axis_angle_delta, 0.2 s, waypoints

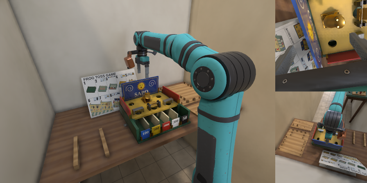R 679 -44 1084, 0 0 -100, -100 2 0, 110. Base. Camera -72 333 1354, 83 -36 -43, -43 -90 -6

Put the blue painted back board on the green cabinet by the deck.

position: -5.7 0.1 1.1; rotation: -0.49 0.85 -0.19 0.1
base: 0.0 0.0 0.0
